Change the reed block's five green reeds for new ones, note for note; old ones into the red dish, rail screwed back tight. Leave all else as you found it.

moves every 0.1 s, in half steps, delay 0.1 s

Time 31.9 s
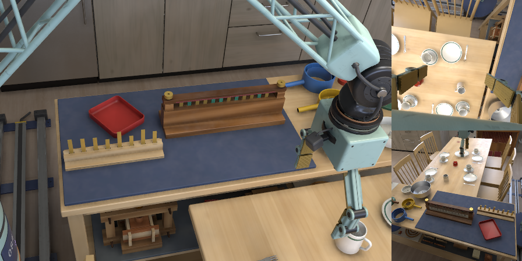C543 R577690405500600500476500597176e477543404

hold
B500502499
B500506497
B500512495
B500519492
B500525489
B499532486
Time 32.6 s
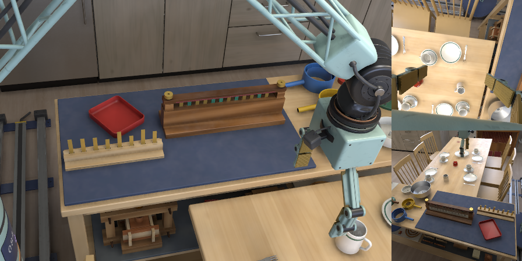C543 R575690406500600500477500597176e475543408

B499537484
B499543482
B498548480
B497553477
B496558475
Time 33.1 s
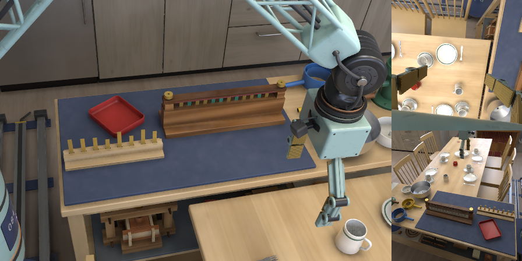C543 R570690413500600500483500599176e469543423

B494562474
B492566472
B491569471
B490571470
B488573469
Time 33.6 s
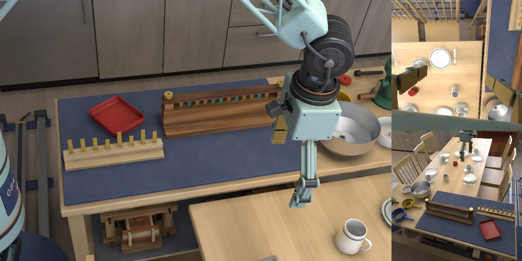C543 R559690425500600500493500600176e459543444

B486574468
B484575468
B482575468
B480574468
B479572468
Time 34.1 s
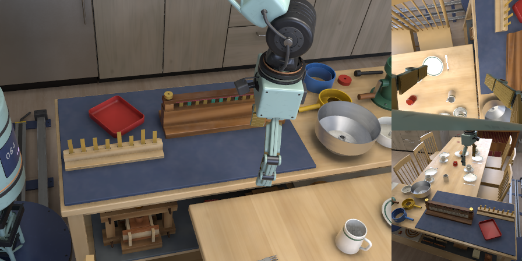C543 R544690439500600500504500600176e447543470

B478570469
B477568470
B476565471
B477561472
B477557474
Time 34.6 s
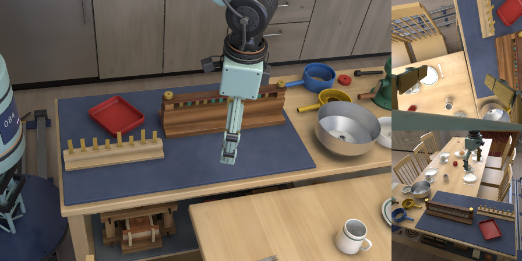C543 R528690454500600500515500599176e434543494

B477553475
B478548478
B479543479
B481538482
B483533484
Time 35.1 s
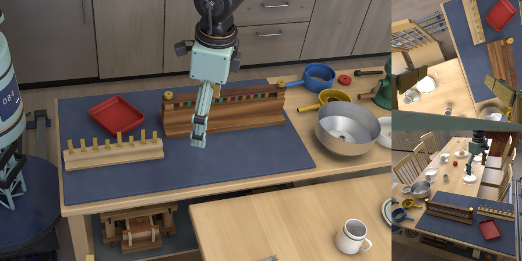C543 R514690464500600500523500597176e424543512

B485527487
B488521489
B492516492
B494511495
hold
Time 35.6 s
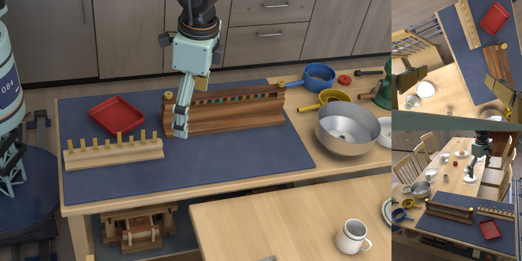C543 R507690470500600500527500596176e419543520

hold
hold
hold
hold
hold
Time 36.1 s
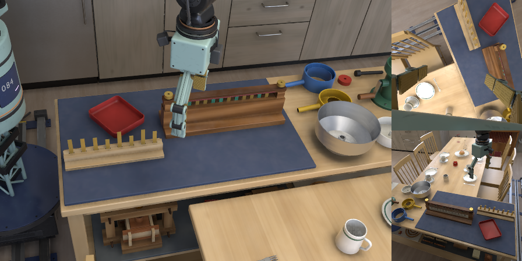C543 R506690470500600500527500596176e419543520

hold
R495500519500516500460
R492500541500534500460
R485498567500554500460
R483500580500566500460
R480500588500572500460
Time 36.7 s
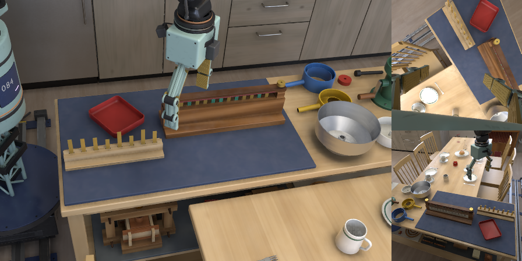C543 R504690480500600500553500585155e417539526

R480498590502574500460
R480498588502574500460
R480500586502572500460
R483504580504572503460
R484508574504576503460
